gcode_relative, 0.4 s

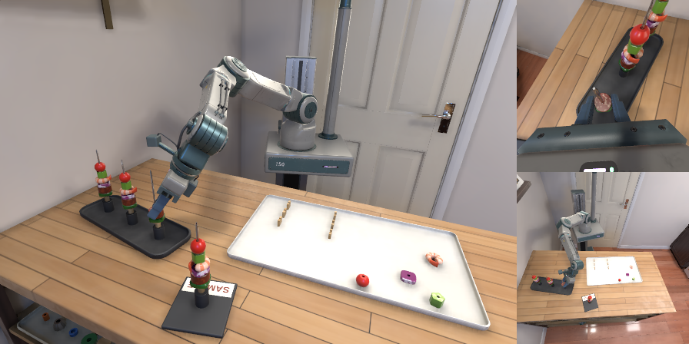R 681 -361 90, 7 -57 -82, -99 -11 0, 31. Camera 1259 -88 471, -90 -5 -42, -7 100 3

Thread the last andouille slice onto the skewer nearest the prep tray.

G91 G1 X-0.3 Y0.0 Z-1.2 A0.0 B0.0 C0.0 S46.5
